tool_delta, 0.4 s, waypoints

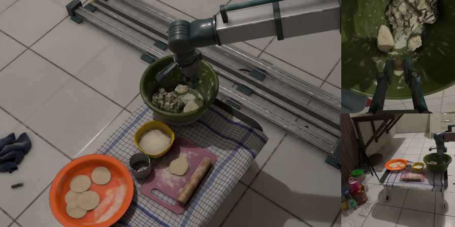R 6 1073 857, 11 99 11, -60 -2 80, 20. Camera 1448, -5 82 56, 100 6 0

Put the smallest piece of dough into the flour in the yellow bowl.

R506496461499499499500
